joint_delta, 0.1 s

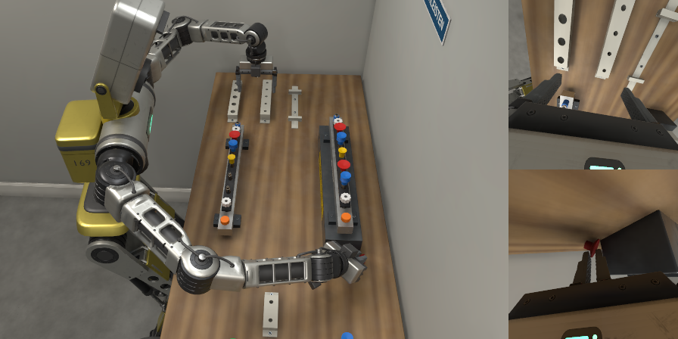R joints 73 50 -88 61 -51 31 -54, 661 -297 35, 65 49 -58, -61 79 0, 10. L joints 88 70 -78 102 -88 100 -65, 422 361 132, 0 0 -100, 99 -12 0, 110. Torso joints 386. Base. Camera 354 -1013 1113, 3 70 -71, 100 -5 -2

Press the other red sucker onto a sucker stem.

R503502494506495492511497 B500500500
